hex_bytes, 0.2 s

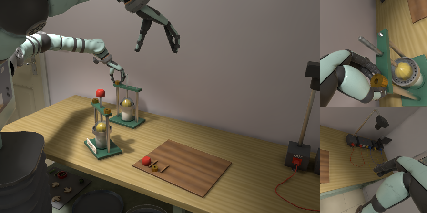R -4 165 788, 0 100 0, 98 0 18, 81, tips 13 -10 103, 18 89 104, 3 90 105. L -209 501 1509, 1 100 0, -100 1 -1, 21, tips 13 -23 104, 21 -56 106, 5 -56 105. Base. Camera 723, 2 39 92, 100 -4 0

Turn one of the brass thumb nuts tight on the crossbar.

8008008008008008000008008008008008008008008008008018067F37FD8017CDEB680583D80F80E7DC80D8007F0805800800800
